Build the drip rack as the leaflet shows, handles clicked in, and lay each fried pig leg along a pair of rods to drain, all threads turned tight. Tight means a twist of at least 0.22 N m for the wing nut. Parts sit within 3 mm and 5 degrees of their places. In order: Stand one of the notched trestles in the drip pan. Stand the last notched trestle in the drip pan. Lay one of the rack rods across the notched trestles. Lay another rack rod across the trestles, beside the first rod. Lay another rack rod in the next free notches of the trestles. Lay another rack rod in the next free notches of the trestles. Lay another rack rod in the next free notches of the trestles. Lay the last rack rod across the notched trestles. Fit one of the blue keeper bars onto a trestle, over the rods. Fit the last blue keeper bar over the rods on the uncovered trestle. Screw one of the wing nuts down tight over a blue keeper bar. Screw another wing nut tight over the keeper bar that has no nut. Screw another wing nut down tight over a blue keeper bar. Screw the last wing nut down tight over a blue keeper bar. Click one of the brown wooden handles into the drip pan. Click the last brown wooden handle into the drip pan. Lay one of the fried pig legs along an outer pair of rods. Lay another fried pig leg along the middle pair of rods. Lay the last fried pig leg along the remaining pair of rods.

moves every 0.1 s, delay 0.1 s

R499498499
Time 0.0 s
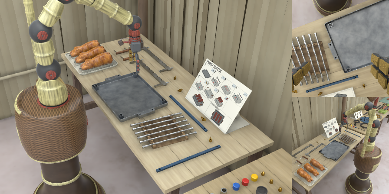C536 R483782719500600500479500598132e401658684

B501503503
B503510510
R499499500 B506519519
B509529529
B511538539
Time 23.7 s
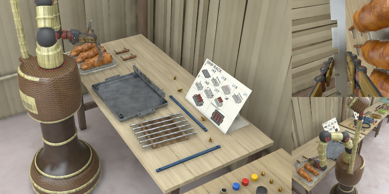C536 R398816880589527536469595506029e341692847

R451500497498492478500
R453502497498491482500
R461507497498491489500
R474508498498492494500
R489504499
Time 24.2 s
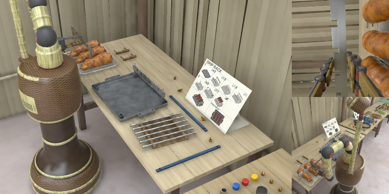C536 R373818879587499550500600501029e311715853

R499501499499499500500
Re508500484
Re508501484
Re505502486
Re505502488
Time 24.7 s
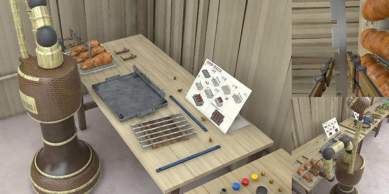C536 R372820878586499552501600500029e309717851

R500498499501500499500
R500498499
B499498500
B497493500
B494487500
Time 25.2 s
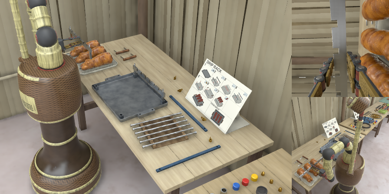C536 R372820878586499552501600500029e309717851

B490480500
B488474500
B486469500
B483464500
B480459500
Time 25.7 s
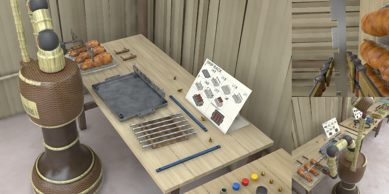C536 R378820864586499552501600500029e314717839

B478455500
B477451499
B475447499
B474444500
B472442500
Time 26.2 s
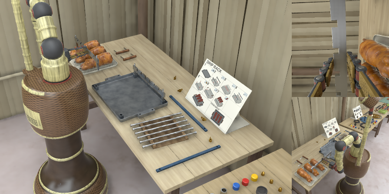C536 R390820837586499551501600500029e326717814

B471440500
B471438500
B471438500
B471438499
B471438499
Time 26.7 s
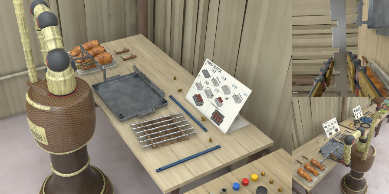C536 R405820803586499551501600500029e340717780

B471439500
B472441500
B473444500
B475447500
B476450500
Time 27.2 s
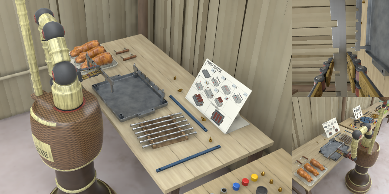C536 R419820771586499551501600500029e355717747

B478454499
B480458499
B483463500
B485468500
B488474500
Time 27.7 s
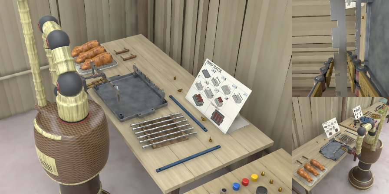C536 R430820747586499551501600500029e366718722

B490479500
B493485500
B496491500
hold
hold
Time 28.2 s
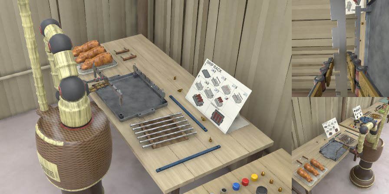C536 R434820738586499551501600500029e371718712

R501504500
R502511499
R502517498
R501520499
R500518499
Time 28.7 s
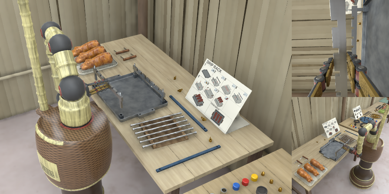C536 R434826739586498551502600500029e371723714

R500513498
R500505498
hold
hold
hold
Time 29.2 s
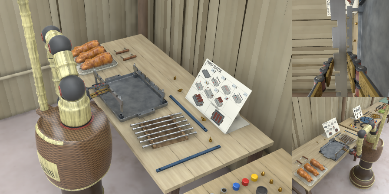C536 R434832739586499551501600500029e370730716

R500498499
hold
hold
R502497498
hold
hold
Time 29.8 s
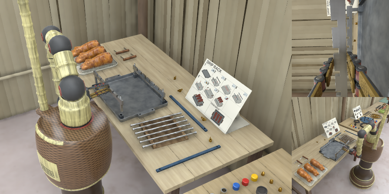C536 R435832739586499551501600500029e370730716

hold
R497505499501500501500
R496511499
R497510499501500500500
R499504499
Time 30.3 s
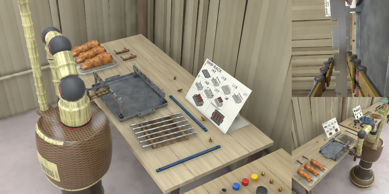C536 R434835739586499551500600501029e369733716

R501500498
hold
hold
hold
R500500499
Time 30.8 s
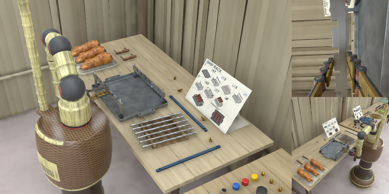C536 R434837739586499551500600501029e369734716

R500503499
R500505499
R500504499
R500501498
hold
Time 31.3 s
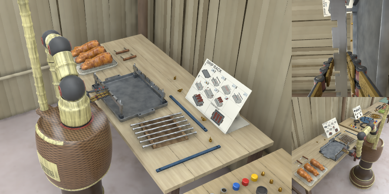C536 R434839739586499551500600501029e369737717

hold
hold
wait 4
R500502498
R500506498
R501508498500501500500
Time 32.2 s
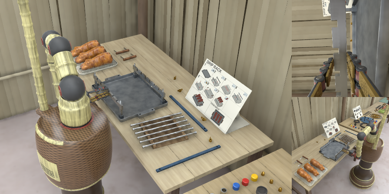C536 R434840739586499551500600501029e368738717

R501507499
R501505498500500500500
R500502498
hold
hold
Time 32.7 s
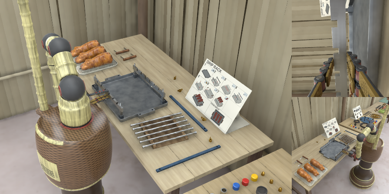C536 R434845739586500551500600501029e368742718

hold
R501498498500500500514
hold
R500498498
hold
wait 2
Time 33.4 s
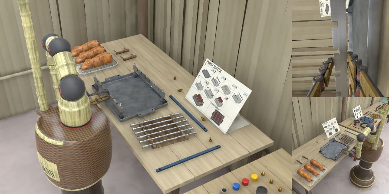C536 R434845739586500551500600501036e368742718

hold
hold
R493498495
R480498487
R479485485501501500500
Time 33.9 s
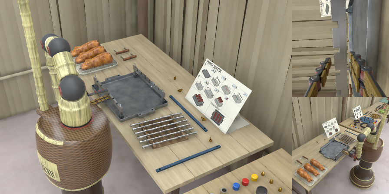C536 R432845737586500551500600501044e367743717

R492463489503502501500
R513453493505504506500
R532459495507506514500
R537471497509506521500
R532482497510506524500
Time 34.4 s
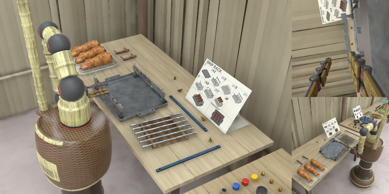C536 R436827733588510546485598509044e368721712

R526489496511505524500
R525492495511506524500
R526494495511507524500
R527495495512508524500
R528496493512509524500
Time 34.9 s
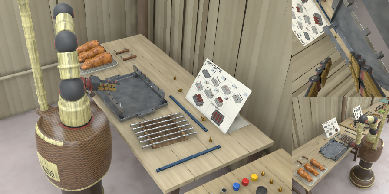C536 R451823732581541541445577531044e394693702

R528496492512510523500
R529497490512511522500
R530499489511511522500
R532500488510512523500
R534501486509513523500
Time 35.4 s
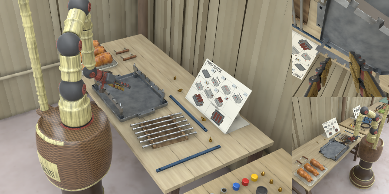C536 R468823728565565538428539557044e418676685

R535503484508514523500
R535505481506514523500
R536507478503514523500
R536508476500514524500
R532508477498512521500
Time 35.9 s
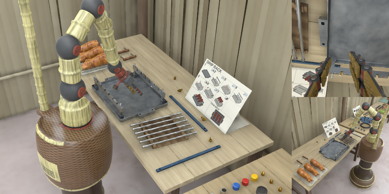C536 R488826719540586532437501577044e436670667

R524507480497509515500
R517507483496506511500
R515507485495505510500
R516509484495505510500
R519514480493505511500e537508510
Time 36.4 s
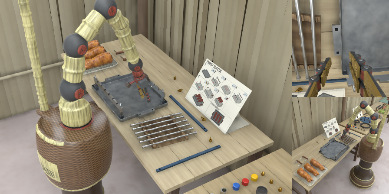C536 R500830710520596520450492586044e452670665

R522516475490506512500e535516506
R523518472490507511500e535522506
R522522473492507508500e534525504
R518524478495506505500e530525504
R511522486497503503500e523523506
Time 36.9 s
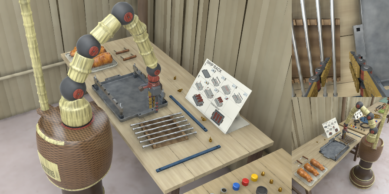C536 R513841697502600504461497592044e471678668

R504516493498502501500e515518506
R500507497e507510505
Re503504504
R499498500
hold
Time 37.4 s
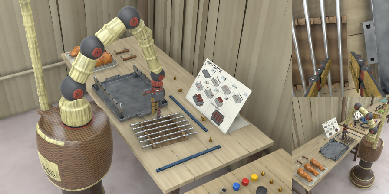C536 R515847694500600501464499593044e477684669

hold
hold
R499498501
hold
hold
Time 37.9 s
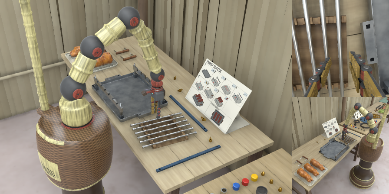C536 R515847695500600501464499593044e477684669

hold
R499499500500500500483
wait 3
R499498499
hold
hold
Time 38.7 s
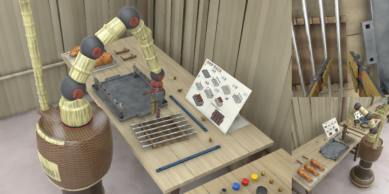C536 R515848695500600501464499593036e477684669

hold
R499503500
R499513500499499500500
R499520499498499500500
R499521499
